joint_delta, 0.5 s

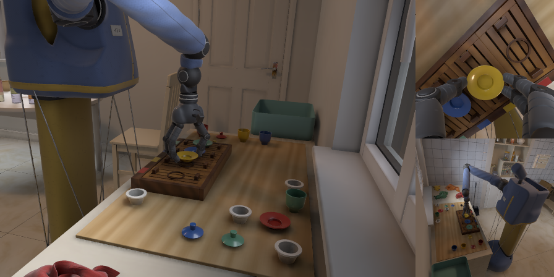R joints 104 57 -125 132 -68 -10 -59, 520 -321 89, 0 -1 -100, -76 -65 0, 71, tips 0 -47 176, 15 46 178, -15 47 178. Torso joints 753. Base. Camera 761 -1347 475, -16 94 -30, 98 18 4

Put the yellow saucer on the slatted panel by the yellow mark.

R482499497490510485491485t500512498i500491499m500489499
